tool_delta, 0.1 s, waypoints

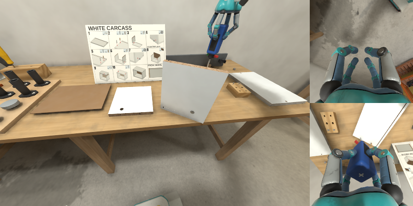R 269 83 516, 0 100 -2, -69 1 72, 35, tips 0 -23 122, 24 0 122, 0 25 122, -24 0 122. L -674 163 -167, -1 100 -1, 100 1 8, 26, tips 0 20 123, 20 0 123, 0 -20 123, -20 0 123. Base. Head -15 42. Camera 323, 0 67 74, 100 0 0

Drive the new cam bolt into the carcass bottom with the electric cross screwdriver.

R492499502500500500486t500534474i453506454m499449449r548505449 L500500500500500500500t500500500i500500500m500500500r499500500 B499500500 E501500
